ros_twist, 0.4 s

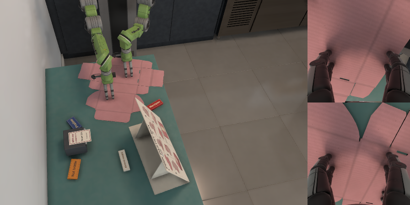R 612 -87 15, 0 0 -100, -99 -11 0, 126, tips 18 -73 147, 18 75 147, -18 75 147, -18 -74 147. L 436 39 15, 1 1 -100, -99 -11 -1, 126, tips 19 75 146, 18 -74 147, -18 -73 147, -18 77 146. Base. Camera 1786 14 1428, -59 10 -80, 11 99 4

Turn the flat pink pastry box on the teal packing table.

right_twist: {linear: {x: 0.041, y: -0.027, z: 0.000}, angular: {x: 0.00, y: 0.01, z: 0.05}}
right_gripper: {position: 0.126}
right_thumb: {thumb_x: 0.000, thumb_y: 0.000, thumb_z: 0.000}
right_index: {index_x: 0.000, index_y: -0.001, index_z: -0.003}
right_middle: {middle_x: 0.000, middle_y: -0.001, middle_z: -0.003}
right_ring: {ring_x: 0.000, ring_y: 0.000, ring_z: 0.000}
left_twist: {linear: {x: 0.034, y: -0.038, z: 0.001}, angular: {x: 0.00, y: 0.00, z: 0.07}}
left_gripper: {position: 0.118}
left_thumb: {thumb_x: -0.002, thumb_y: -0.003, thumb_z: 0.002}
left_index: {index_x: 0.000, index_y: 0.000, index_z: 0.000}
left_middle: {middle_x: 0.000, middle_y: 0.000, middle_z: 0.000}
left_ring: {ring_x: 0.000, ring_y: -0.003, ring_z: 0.001}
cmd_vel: {linear: {x: 0.000, y: 0.000}, angular: {z: 0.000}}
